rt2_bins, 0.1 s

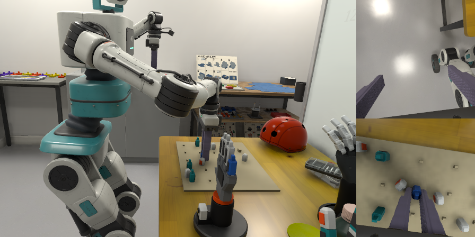R 430 -124 31, 0 0 -100, -1 100 0, 17. L 220 381 275, 0 0 -100, 0 -100 0, 128. Base. Camera 265 -973 432, 7 95 -29, 100 -5 5

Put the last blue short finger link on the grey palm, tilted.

0 128 128 136 128 128 128 255 128 128 128 128 128 128 0 128 128 128
